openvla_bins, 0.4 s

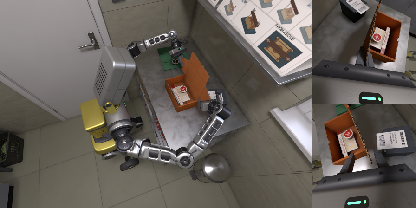R 296 -21 895, -10 -28 95, 99 -12 6, 56. L 191 -281 1031, 39 87 30, -85 46 -25, 3. Base. Camera 933, 0 -47 -88

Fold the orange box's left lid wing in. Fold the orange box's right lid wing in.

128 128 128 128 128 128 0 128 128 128 128 128 128 0 128 128 128
